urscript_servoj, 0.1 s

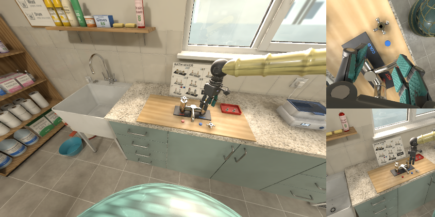R joints 129 40 51 110 -65 -71 13, 697 -179 175, 0 0 -100, -67 74 0, 62. Torso joints 656. Base. Camera 133 13 612, 74 12 -66, 16 -99 0
servoj([2.2549, 0.6993, 0.8866, 1.9124, -1.1371, -1.2406, 0.2291])
rq_move(113)
set_torso([0.656])
set_base([0.000, 0.000, 0.0000])

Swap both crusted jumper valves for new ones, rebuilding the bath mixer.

servoj([2.2383, 0.7599, 0.8370, 1.9754, -1.2045, -1.2015, 0.2365])
set_base([0.000, 0.000, -0.0004])
